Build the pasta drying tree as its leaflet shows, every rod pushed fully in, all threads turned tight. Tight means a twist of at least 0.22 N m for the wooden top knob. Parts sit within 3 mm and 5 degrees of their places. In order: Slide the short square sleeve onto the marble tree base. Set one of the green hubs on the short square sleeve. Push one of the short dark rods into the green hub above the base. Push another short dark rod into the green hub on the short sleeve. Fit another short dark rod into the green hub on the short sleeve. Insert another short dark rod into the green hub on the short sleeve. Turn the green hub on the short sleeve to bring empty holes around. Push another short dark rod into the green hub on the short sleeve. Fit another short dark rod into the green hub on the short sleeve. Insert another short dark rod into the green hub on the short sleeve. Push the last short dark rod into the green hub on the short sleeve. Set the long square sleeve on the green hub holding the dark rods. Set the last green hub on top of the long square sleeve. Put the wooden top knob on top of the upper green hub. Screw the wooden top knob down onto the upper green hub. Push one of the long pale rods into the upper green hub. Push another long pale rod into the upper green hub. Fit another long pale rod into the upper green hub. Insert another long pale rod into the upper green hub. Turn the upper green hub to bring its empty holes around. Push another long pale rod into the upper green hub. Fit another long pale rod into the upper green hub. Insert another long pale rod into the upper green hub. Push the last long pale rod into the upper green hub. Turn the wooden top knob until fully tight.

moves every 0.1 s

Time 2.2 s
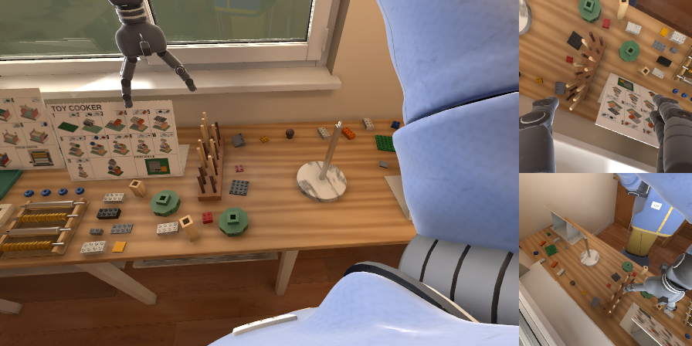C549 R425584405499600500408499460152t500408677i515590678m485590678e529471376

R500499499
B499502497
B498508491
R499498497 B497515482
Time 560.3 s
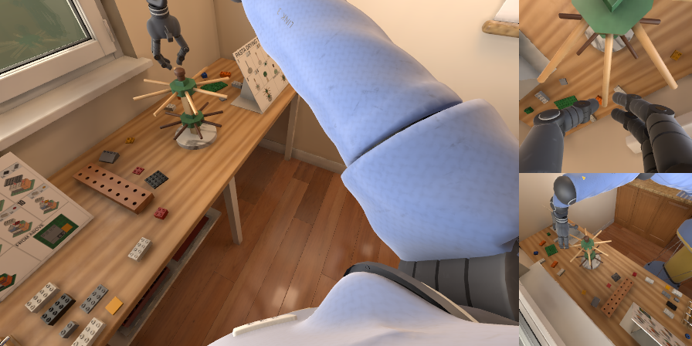C549 R411600488490597522409500459021t500477677i515521678m485521678e490510381

R501500498
hold
hold
hold
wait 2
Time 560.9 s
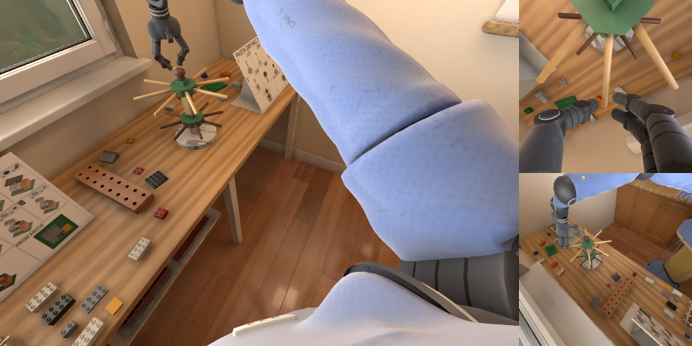C549 R411600488490597522409500459021t500477677i515521678m485521678e490511382

hold
hold
R501499497
hold
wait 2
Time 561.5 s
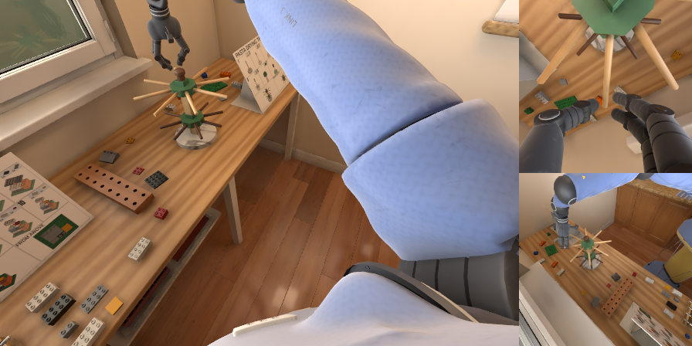C549 R411601488490597522409500460021t500477677i515521678m485521678e491511382

R501504497
R501510498
R501513498
R500513497
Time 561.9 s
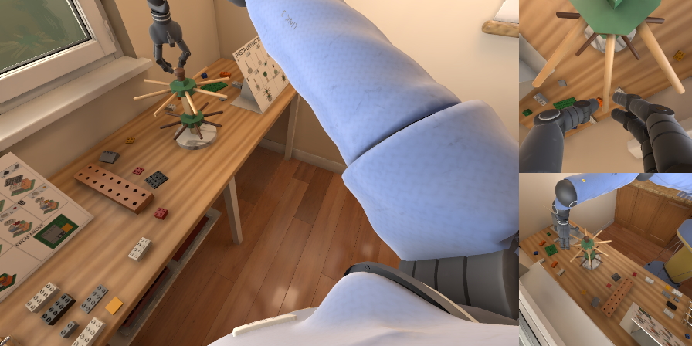C549 R412605488490597522409500460021t500477677i515521678m485521678e492513383

R500511497
R500508498500499500500e495519502
R499504497500498500500e493517501
R497502496500497500500e491511499
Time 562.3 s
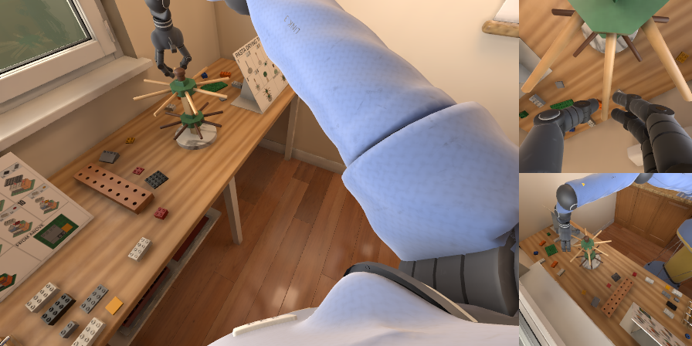C549 R411609487490597522409500458021t500477677i515521678m485521678e492516384

R496498496500497500500e491506497
R498498497500498500500
R499498497
R499499497500499500500
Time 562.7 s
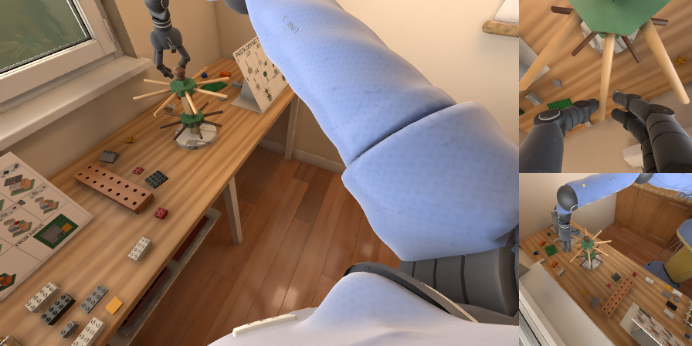C549 R410609487489597521411500455021t500477677i515521678m485521678e492516384

hold
hold
R503498499500502500500
R505498500500504500500
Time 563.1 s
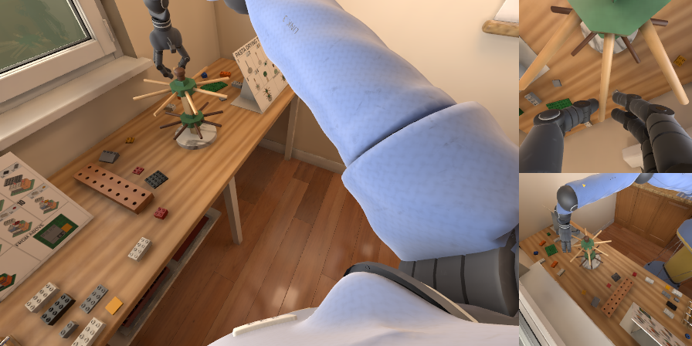C549 R410609487489597521410500455021t500477677i515521678m485521678e492516384

R504498500
hold
hold
R500499498
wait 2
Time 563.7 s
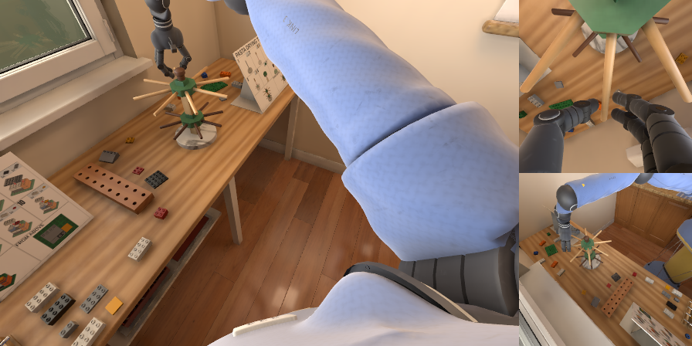C549 R411609487490597521409500458021t500477677i515521678m485521678e492516384

hold
R498498497500499500500
R497498496500497500500
R497499496
R498499497500499500500
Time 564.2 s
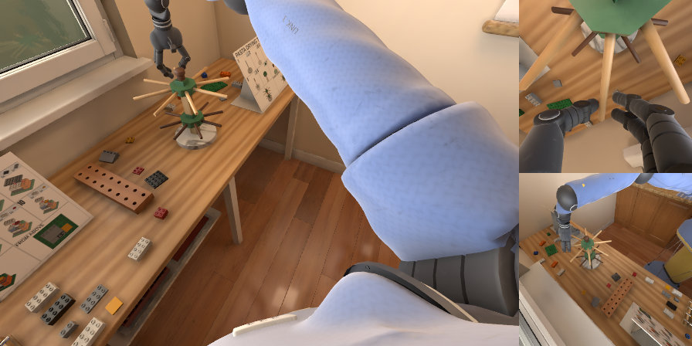C549 R410608487489597521411500455021t500477677i515521678m485521678e492516384

R498499497500498500500
hold
hold
hold
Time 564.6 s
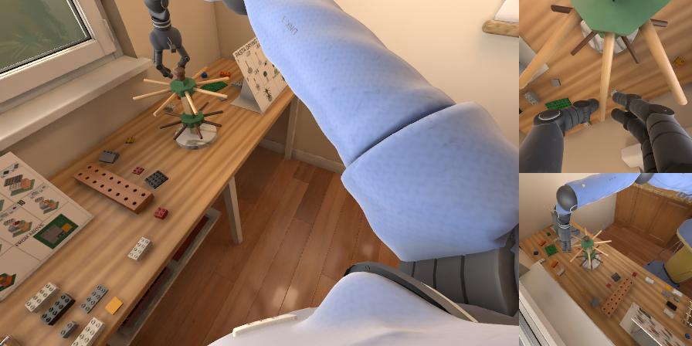C549 R410609487489597521411500454021t500477677i515521678m485521678e491516384

R503499499501502500500
R505499500501504500500
R504498499500503500500
hold
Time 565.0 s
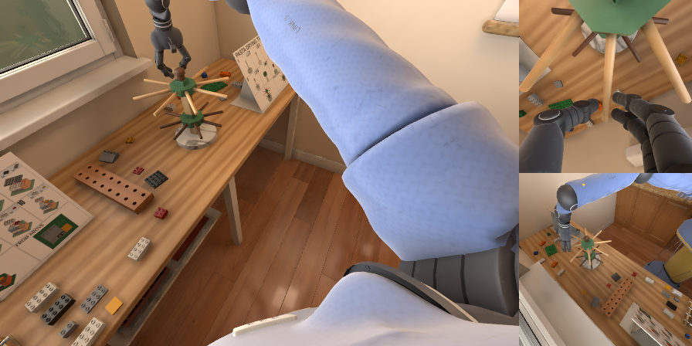C549 R411608487489597522410500457021t500477677i515521678m485521678e493516384

R500499498
hold
hold
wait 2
R501498499500501500500
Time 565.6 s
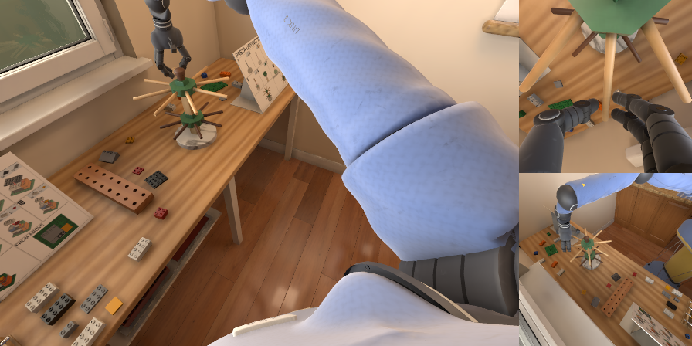C549 R411609487489597522410500457021t500477677i515521678m485521678e492516384

R502499499500502500500
R503499499500502500500
hold
R502498498500501500500
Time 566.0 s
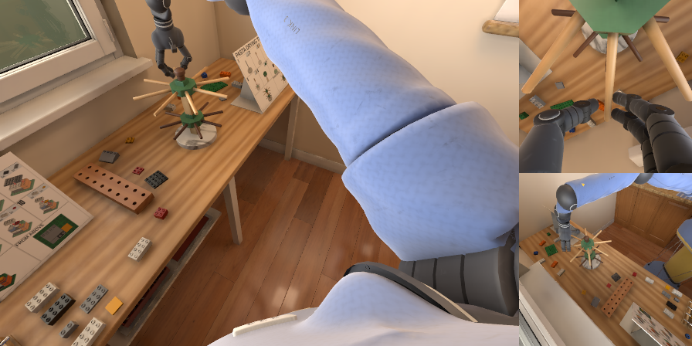C549 R412609488490597522409499459021t500477677i515521678m485521678e492516384

R502499498500502500500
hold
R500499498
R497498497501498500500
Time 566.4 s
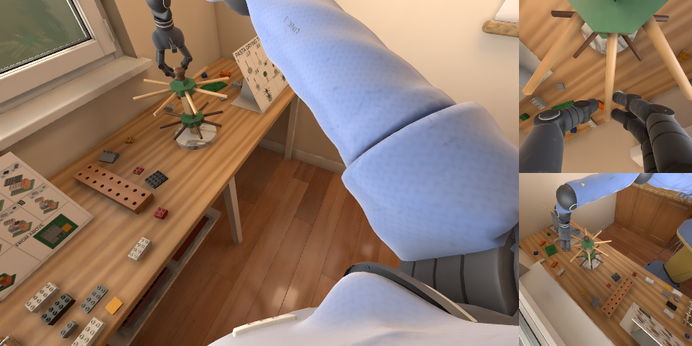C549 R412609488490597522408499460021t500477677i515521678m485521678e492516384

R496498496501496500500
R497498496500497500500
R499499497
hold
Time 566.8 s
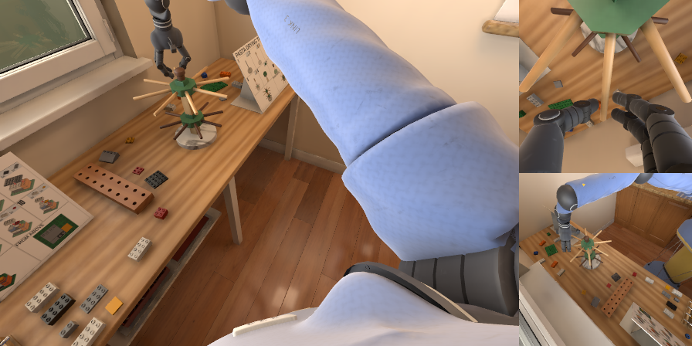C549 R411609487489597522410500457021t500477677i515521678m485521678e493516384

hold
hold
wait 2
R500491498t500492500i500509500m500508500
R500481498t500484500i500517500m500517500
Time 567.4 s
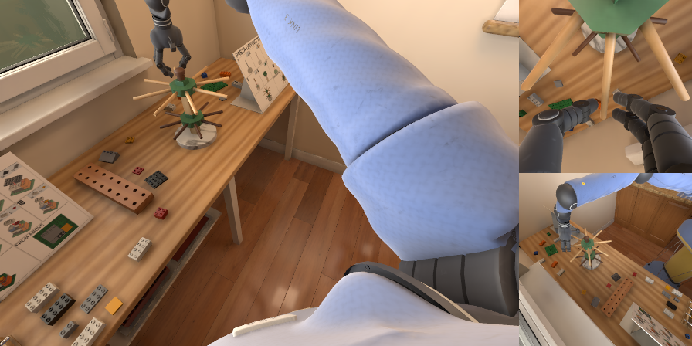C549 R411606487489597522410499457029t500474677i515525678m485524678e492515384

R501470497t500482500i500519500m500518500
R503464494500498499500i500513500
R508462481498490496500
R515463467495483493500
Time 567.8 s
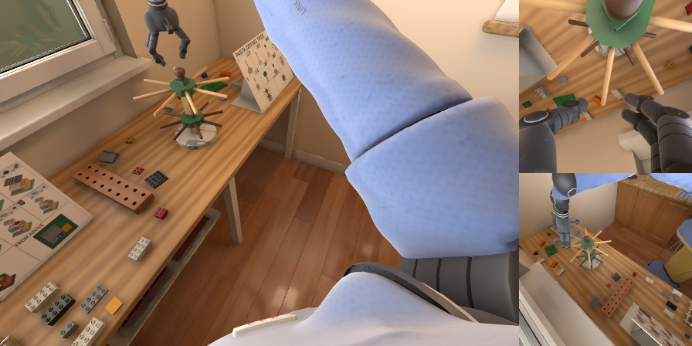C549 R413591482491598519415502448059t500458677i515540678m485540678e494506381

R520464460494479492500e511464491
R521465458493478493500e511463489
R520467460493478493500
R517471463493480494500
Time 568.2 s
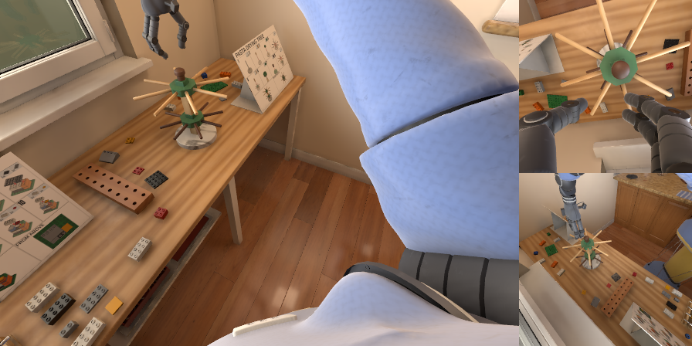C549 R422577465496600509436504423060t500458677i515540678m485540678e502488378

R514476468493483495500
R512480474494486496500
R509485480496489497500
R506488484497492498500
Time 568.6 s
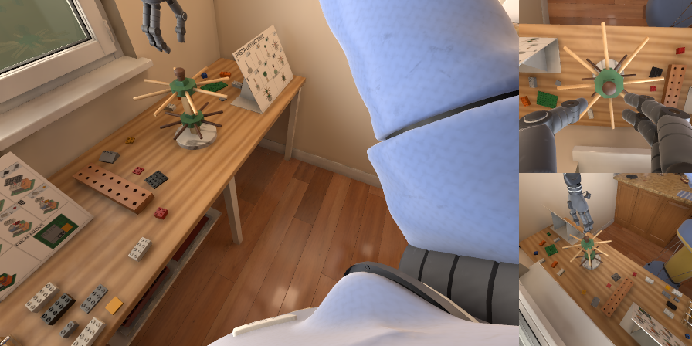C549 R426569456499600502453501412060t500458677i515541678m485540678e506478373

R504493489497495499500
R502497494
hold
R500499498500500499500
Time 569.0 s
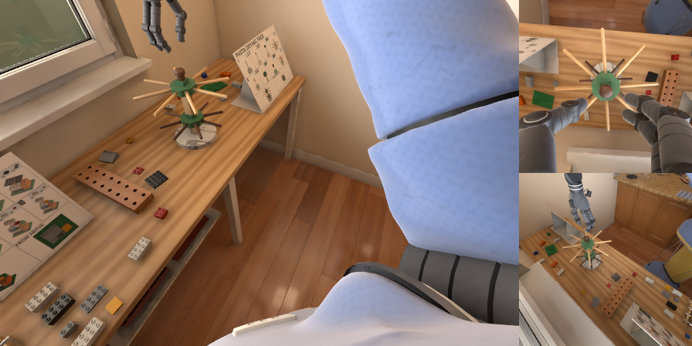C549 R427568454499600500455500411060t500458677i515541678m485540678e506476372

hold
hold
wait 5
R499499498
hold
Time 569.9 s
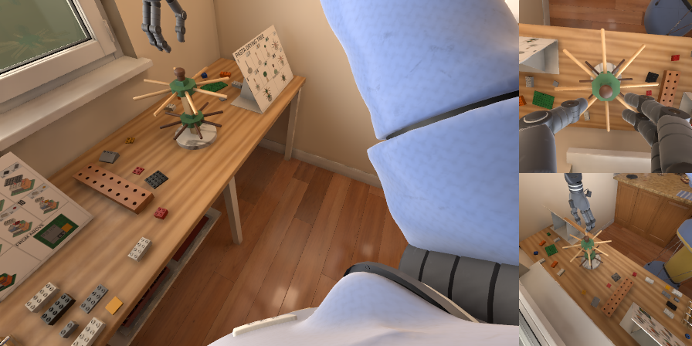C549 R427568454500600500455500410060t500458677i515541678m485540678e505476372

R499498498
hold
hold
hold
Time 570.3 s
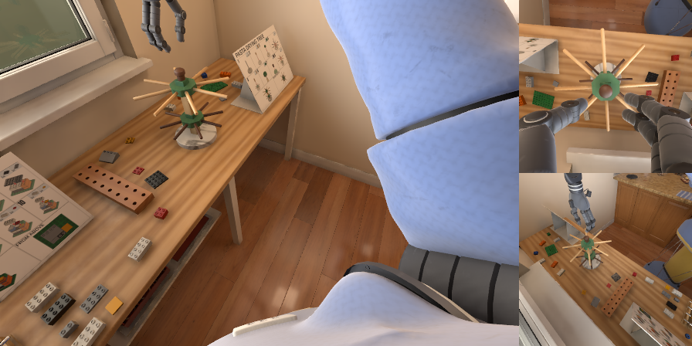C549 R427568454500600500455500410060t500458677i515541678m485540678e505476372

hold
hold
hold
hold
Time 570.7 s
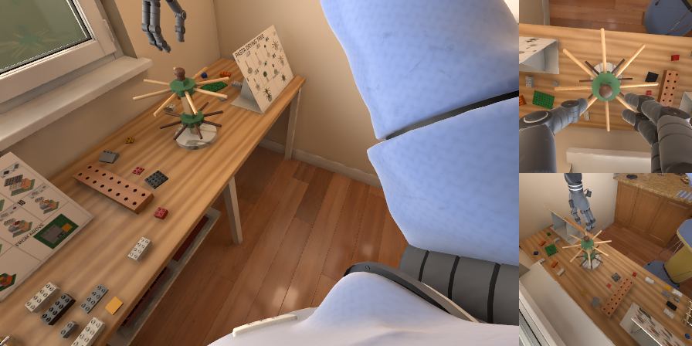C549 R427568454500600500455500410060t500458677i515541678m485540678e505476372

done
